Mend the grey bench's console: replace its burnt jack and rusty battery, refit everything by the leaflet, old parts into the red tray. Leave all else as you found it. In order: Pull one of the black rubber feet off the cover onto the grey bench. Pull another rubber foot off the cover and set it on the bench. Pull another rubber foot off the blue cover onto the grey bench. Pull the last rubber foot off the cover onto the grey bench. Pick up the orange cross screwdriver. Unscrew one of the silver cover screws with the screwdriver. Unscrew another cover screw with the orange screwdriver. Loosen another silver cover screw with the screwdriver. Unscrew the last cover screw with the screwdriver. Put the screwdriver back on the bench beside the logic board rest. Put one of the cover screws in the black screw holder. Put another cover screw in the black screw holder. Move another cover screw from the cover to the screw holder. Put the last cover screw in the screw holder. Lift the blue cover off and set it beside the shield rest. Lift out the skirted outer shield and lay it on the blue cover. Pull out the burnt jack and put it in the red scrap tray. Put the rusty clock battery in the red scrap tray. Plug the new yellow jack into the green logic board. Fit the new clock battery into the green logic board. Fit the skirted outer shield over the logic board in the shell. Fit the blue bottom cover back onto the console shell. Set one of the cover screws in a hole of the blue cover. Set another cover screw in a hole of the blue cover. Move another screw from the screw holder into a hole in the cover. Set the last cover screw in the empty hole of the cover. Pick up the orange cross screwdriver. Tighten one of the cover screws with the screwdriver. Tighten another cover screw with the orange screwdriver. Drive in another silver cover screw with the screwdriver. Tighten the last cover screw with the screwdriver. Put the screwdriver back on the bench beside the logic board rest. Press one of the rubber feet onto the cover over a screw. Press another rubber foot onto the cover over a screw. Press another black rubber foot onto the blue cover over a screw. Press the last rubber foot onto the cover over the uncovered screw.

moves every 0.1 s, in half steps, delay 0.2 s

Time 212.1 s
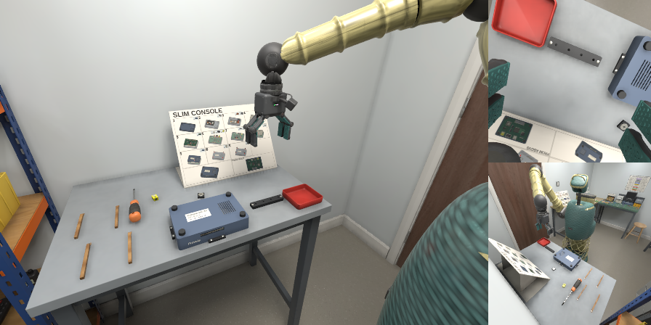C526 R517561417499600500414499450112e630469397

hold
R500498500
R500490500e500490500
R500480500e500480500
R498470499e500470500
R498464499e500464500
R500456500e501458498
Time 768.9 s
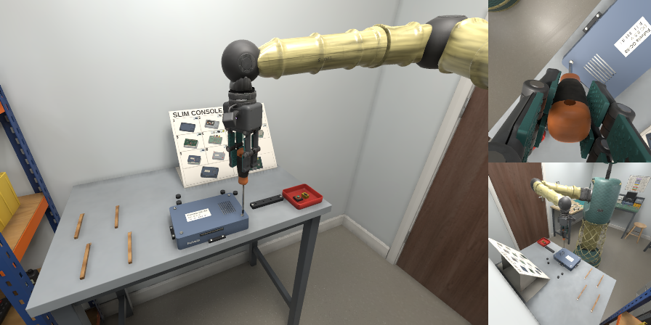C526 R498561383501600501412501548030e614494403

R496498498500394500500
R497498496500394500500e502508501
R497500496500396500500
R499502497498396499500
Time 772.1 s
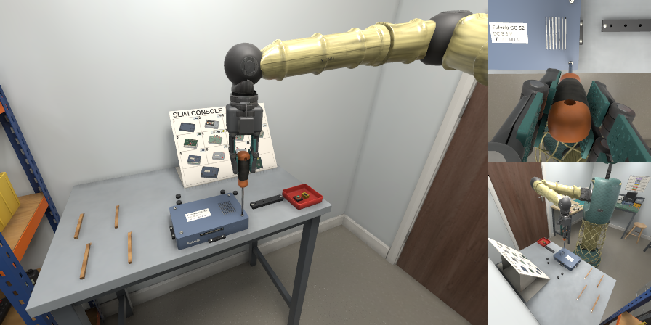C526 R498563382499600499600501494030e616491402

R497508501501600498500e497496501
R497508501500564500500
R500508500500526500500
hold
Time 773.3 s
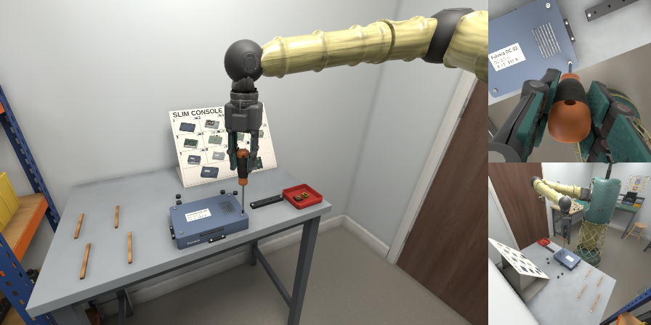C526 R498561382499600499600501494030e616491403

R503500499500400500500
R503498499500400500500e497508501
R502498501501398498500
R499498502500396500500
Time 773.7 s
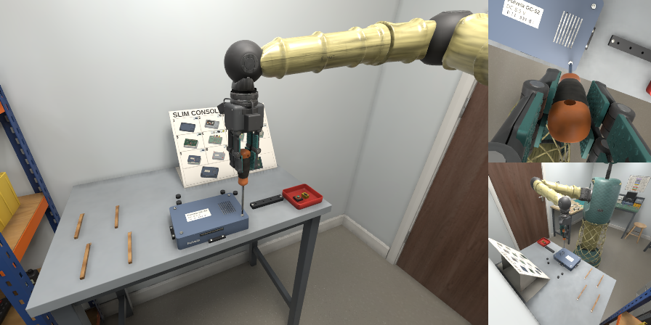C526 R498562382500600499577501564030e616492403

R499498502498396499500e495510502
R499500502498396499500
R499500502500394500500
R497498501500394500500
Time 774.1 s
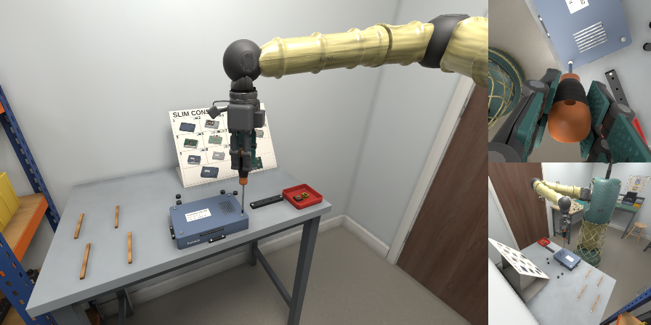C526 R498562383501600499510501599030e615494403

R498498499500396500500e499508502
R498498499500396500500
R497500501500396500500
R496500500500394500500
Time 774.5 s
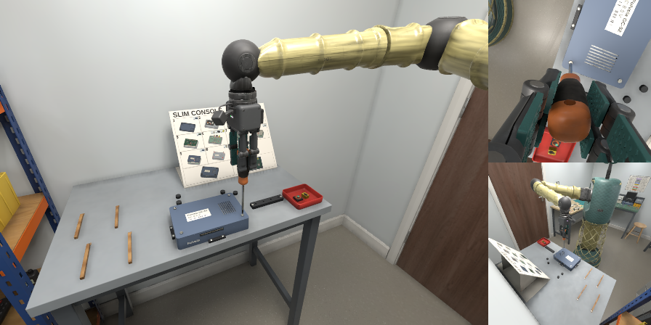C526 R498562383501600500437501578030e615495403

R496500498500394500500e499510502
R496498498500396500500
R498498499500396500500
R498498499500394500500
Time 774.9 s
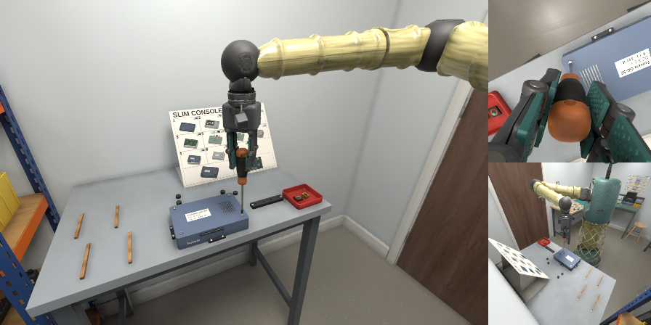C526 R497562383501600501401501511030e615496403

R497500496501396498500e499508502
R497500496501396498500
R497506496498394499500
R500512496498396499500
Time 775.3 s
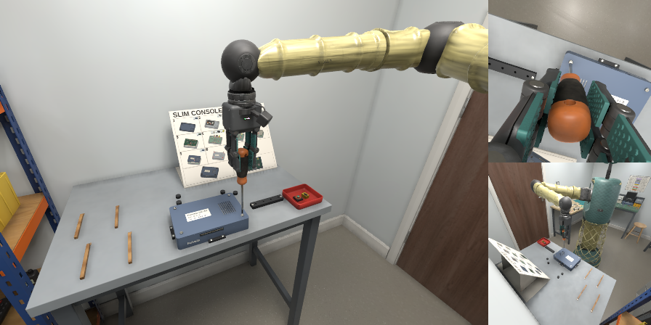C526 R497562383500600502422501438030e614497404

R500514496500436500500e504514502
R501508498500516500500
R499508502500578500500
R501508503500602500500
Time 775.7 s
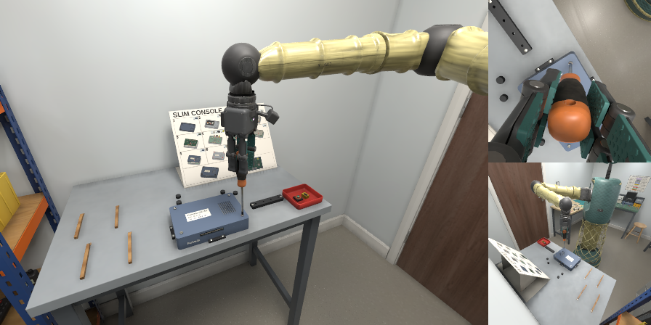C526 R497563382499600502451501413030e614498404

R501508503500606500500e500500500
R502508501500608500500e502506501
R502508501500608500500
R502508501500606500500
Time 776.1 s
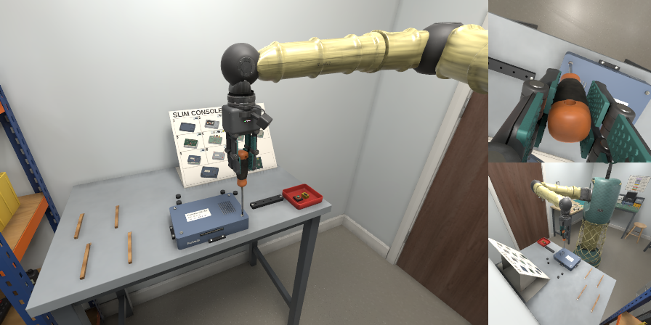C526 R497563383501600501404501471030e614497404

R503508499500606500500
R503508499502608501500
R503508499500608500500e504502500
R503508499500606500500e500504500
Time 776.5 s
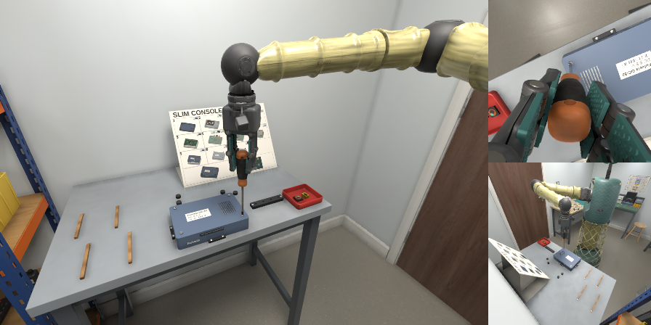C526 R498563383501600501411501546030e614495403

R501508498500606500500e504500500
R501508498500606500500e503496499
R502508496500608500500e503500499
R502508496500608500500e503500499
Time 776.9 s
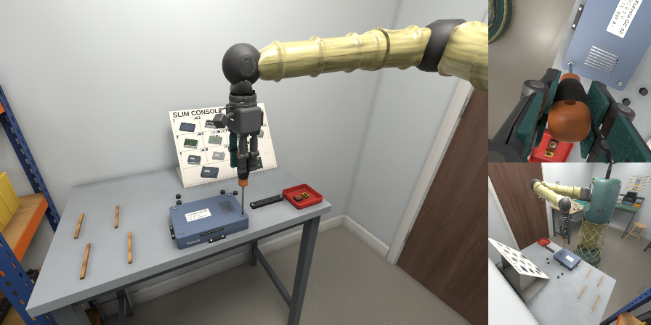C526 R498563383501600499469501595030e615495403

R502508496500608500500e503498499
R499508497500606500500e504498500
R499508497500606500500e498496499
R499508497500606500500e498498499
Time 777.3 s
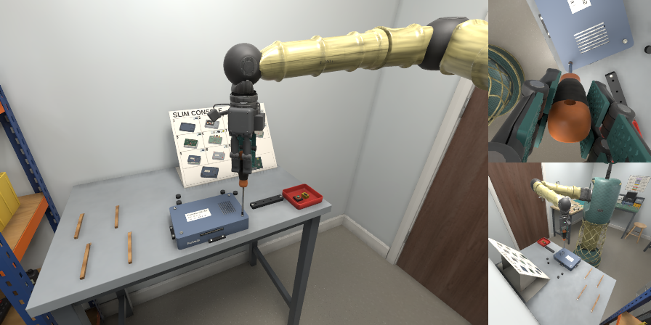C526 R498563382500600499545501589030e616494403

R499508497500608500500e498498499
R499508497500608500500e498496499
R498508499500606500500e498496499
R496508498500606500500e500496500
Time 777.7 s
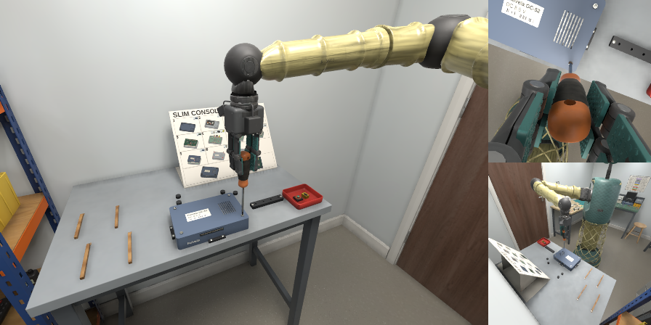C526 R498563382499600499595501532030e616493403

R496508498500608500500e496496500
R497508501500608500500e494494499
R497508501500600500500e494496499
R497508501500564500500
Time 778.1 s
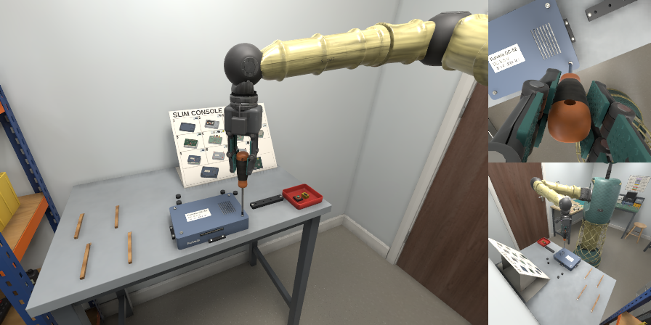C526 R497563381498600500590501456030e615491403

hold
hold
hold
R500498500500482500500
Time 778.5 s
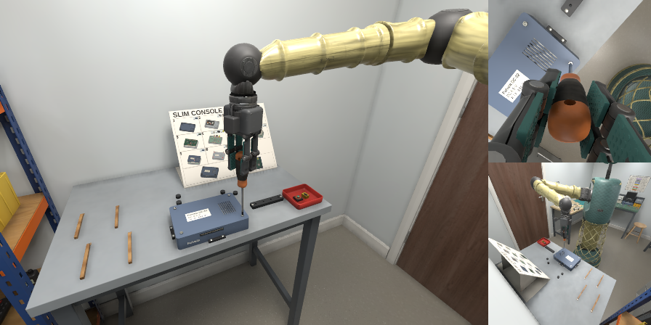C526 R497563382499600500575501434030e615491403

R500490500500456500500
R503488499500430500500
R503492499500410500500e502506501
R501498498500402500500e499512502
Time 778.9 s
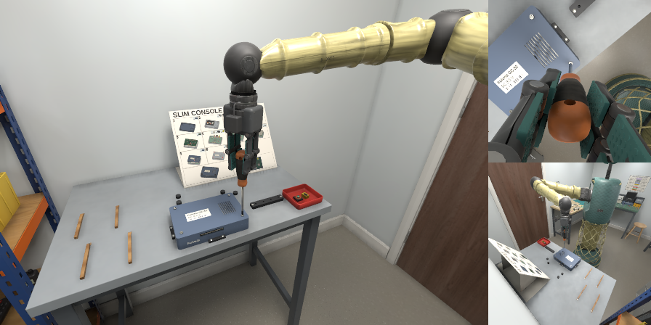C526 R498562382498600500591501459030e616491402

R502500501499400497500
R502498501500400500500
R500498500500400500500
R501498498500400500500e499510502
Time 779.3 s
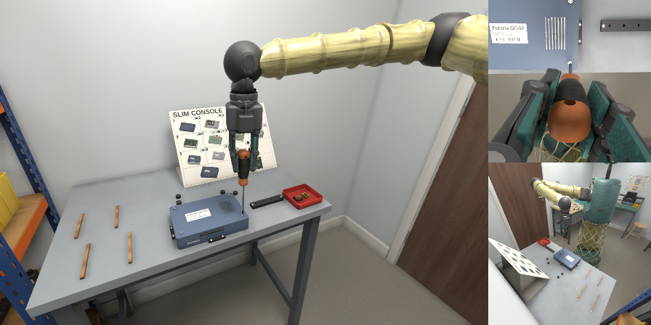C526 R498562382500600499597500523030e616492403

R500498500500398500500
R501500503498396499500
R501500503498396499500
R500500500500396500500e499510502
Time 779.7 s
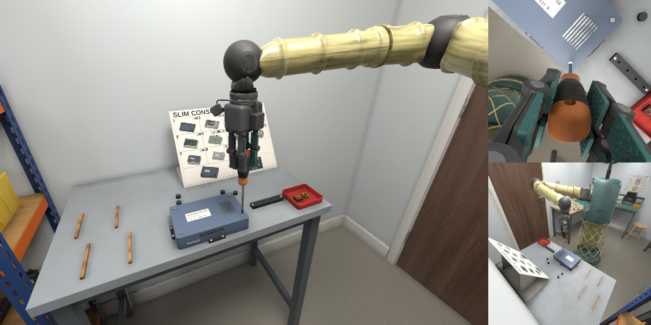C526 R498562382500600499547501588030e616493403

R498498499500396500500
R499498502500396500500
R497500501500394500500
R497500501500394500500e499508502
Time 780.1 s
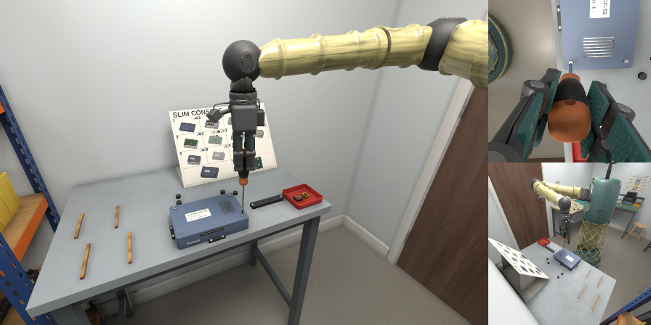C526 R498562383501600499472501596030e615494403

R498500499500396500500
R498500499500396500500
R496498498500396500500e497506501
R496498498500396500500
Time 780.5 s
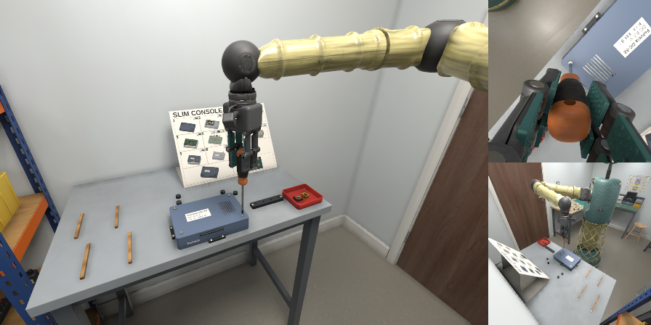C526 R498562383501600500417501556030e615496403

R496498498501394498500
R496498498501394498500e499506502
R497500496498396499500
R499502497498396499500
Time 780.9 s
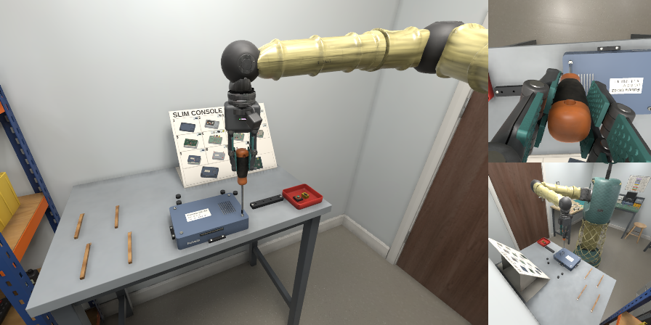C526 R497562383501600502404501472030e614497404

R499506497500396500500
R500512496500396500500e504514502
R500512496500436500500
R500508500500516500500
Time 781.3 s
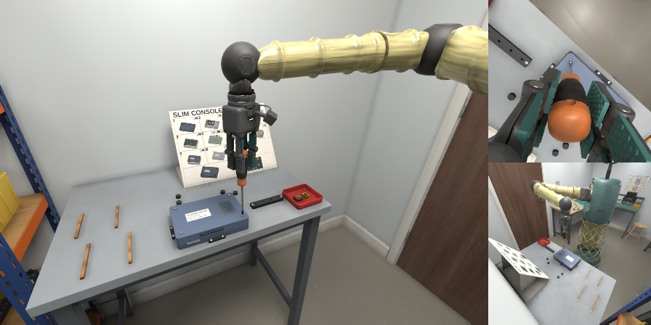C526 R497563382500600501451501413030e615498404

R499508502500578500500
R499508502500602500500
R502508501500608500500e500502500
R502508501500606500500e502504501
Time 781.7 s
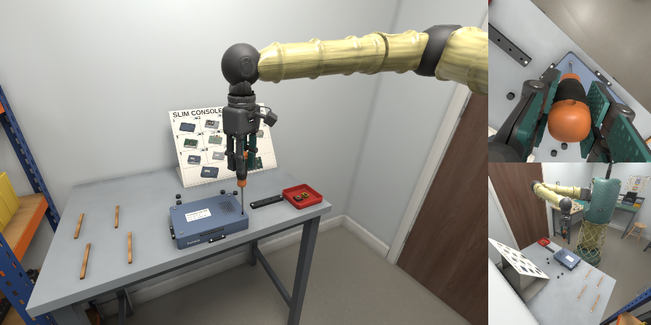C526 R497563383500600502423501437030e614497404

R502508501500606500500e502502501
R502508501500606500500
R503508499500608500500
R503508499500608500500
